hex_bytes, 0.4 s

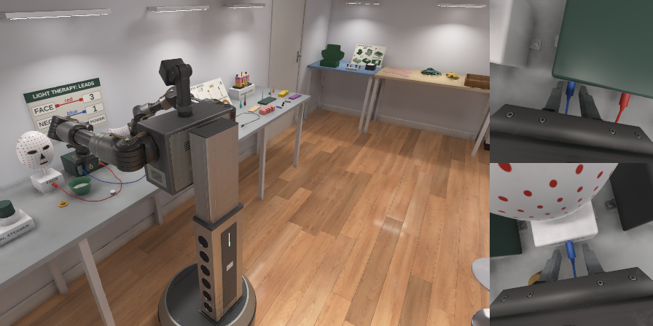R -694 862 1682, -39 88 26, 56 1 83, 40. L -874 863 1417, -29 94 18, 55 1 83, 30. Base. Camera 909, 1 49 87, 100 -1 0

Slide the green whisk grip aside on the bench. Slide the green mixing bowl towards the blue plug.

79E75348E800800800A1C73F6F74FC7BF8277E8B96800800800
